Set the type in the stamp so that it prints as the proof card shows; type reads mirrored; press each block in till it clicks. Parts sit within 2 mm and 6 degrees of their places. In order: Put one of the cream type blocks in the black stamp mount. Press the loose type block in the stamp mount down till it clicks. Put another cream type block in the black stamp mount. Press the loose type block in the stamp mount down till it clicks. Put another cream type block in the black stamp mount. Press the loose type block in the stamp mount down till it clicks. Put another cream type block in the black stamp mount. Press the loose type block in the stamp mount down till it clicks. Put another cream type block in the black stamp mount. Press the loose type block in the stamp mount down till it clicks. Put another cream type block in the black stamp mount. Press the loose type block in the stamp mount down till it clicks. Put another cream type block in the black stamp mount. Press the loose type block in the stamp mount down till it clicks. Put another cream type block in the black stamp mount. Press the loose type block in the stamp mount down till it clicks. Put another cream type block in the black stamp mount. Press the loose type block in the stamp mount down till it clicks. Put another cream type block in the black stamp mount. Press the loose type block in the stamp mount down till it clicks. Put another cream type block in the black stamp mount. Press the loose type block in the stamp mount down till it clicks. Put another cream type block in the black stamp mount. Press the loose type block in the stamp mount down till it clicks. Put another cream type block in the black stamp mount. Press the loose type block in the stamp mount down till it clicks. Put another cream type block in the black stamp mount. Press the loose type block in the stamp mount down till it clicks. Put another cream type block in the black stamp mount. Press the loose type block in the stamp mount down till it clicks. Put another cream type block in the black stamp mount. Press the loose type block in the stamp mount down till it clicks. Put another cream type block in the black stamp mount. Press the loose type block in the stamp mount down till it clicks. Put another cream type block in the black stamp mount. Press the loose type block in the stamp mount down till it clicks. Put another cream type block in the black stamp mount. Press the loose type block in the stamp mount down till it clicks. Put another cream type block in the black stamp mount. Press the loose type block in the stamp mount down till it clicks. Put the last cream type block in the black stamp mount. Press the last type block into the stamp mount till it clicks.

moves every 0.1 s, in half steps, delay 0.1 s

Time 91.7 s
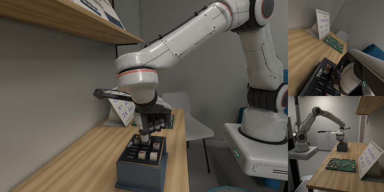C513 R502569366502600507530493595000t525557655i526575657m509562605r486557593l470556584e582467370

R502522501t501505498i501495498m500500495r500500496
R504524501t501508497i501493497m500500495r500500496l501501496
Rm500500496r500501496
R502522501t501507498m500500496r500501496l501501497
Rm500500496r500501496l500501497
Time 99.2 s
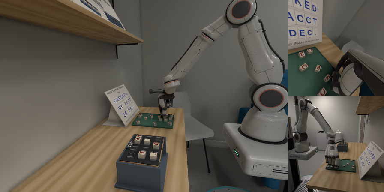C513 R531591484500600507495493600003t524548654i525583657m509561591r486559582l470559574e601456410

R496448478500508500500m500502498r499502498
R489434451500518500500
R482430424500528500500
R476436403499540498500
R475450393497550497500
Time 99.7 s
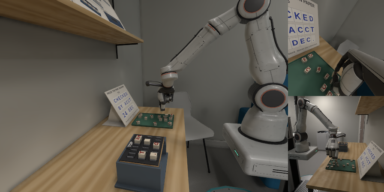C513 R528575472500600508513492599004t524548655i525583657m509564589r485560580l469559572e606453401

R474462387497556497500
R473470383496556499500
R472476379496556499500
R472480381495556497500
R470484382495556497500
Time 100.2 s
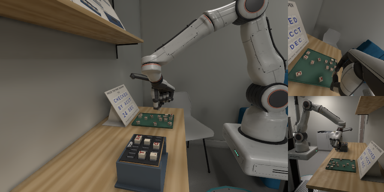C513 R521565440503600508560492579004t524548655i525583657m509564589r485560580l469559572e593458396

R470488382495556497500
R472490381496556499500
R472492381494558500500
R472496381494556500500
R472498381496556501500
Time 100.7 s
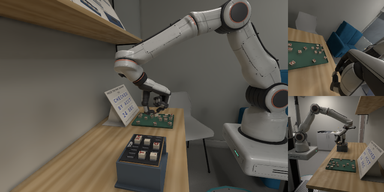C513 R513562408506600504592493537004t524548655i525583657m509564589r485560580l469559572e576468391

R472500381496556501500
R473500383494556502500t502508496i501493497r500501499
R475504401494550502500
R480506418496544501500
R486506440495534503500
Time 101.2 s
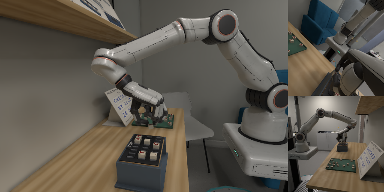C513 R505563377507600501599493489004t525548654i525583657m509564589r486561579l469559572e565477386

R492506461495522503500
R497504480
R498502492
R499500498
hold
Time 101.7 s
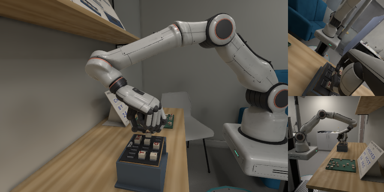C513 R503565369507600499597493476004t525548654i525584657m509564589r486561579l469559572e564478385

hold
hold
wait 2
R503498503
hold
hold
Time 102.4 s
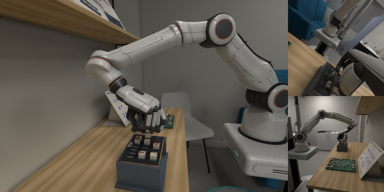C513 R503565370506600498597494476004t525548654i525583657m509564589r486561579l469559572e564478385

hold
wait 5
R504504501505500505500
R506508500510498508500
R504510499
R502508501
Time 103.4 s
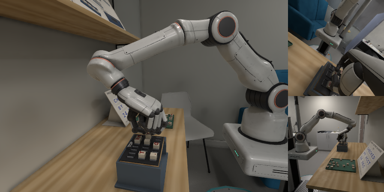C513 R503567369503600503597498477004t525548654i525584657m509564589r486561579l469559572e566476384

R503510503
R502506501
hold
R502500501
hold
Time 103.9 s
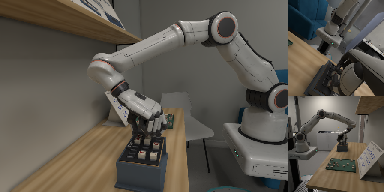C513 R503569370503600503597498477004t525548654i525584657m509564589r486561579l469559572e565477384

R502498501
hold
hold
Rt499508497
hold
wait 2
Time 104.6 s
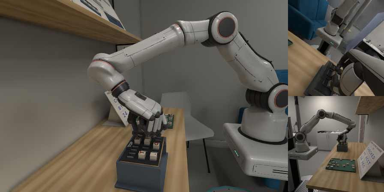C513 R503569370503600503597498477004t524548654i525584657m509564589r486561579l469559572e565477384

hold
hold
hold
hold
R502498501502510501500
R503498503504518501500
